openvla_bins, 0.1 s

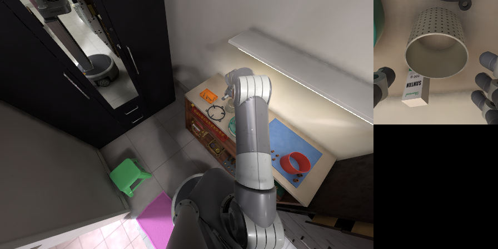R 381 -196 999, 37 28 89, -44 -78 43, 110, tips 0 -68 176, 30 66 178, 0 65 178, -30 65 178. Base. Camera 906, 0 -48 -88

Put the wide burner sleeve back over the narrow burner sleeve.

128 133 138 128 128 128 185 128 128 128 128 128 128 128 128 128 128 128 128 128 128 128
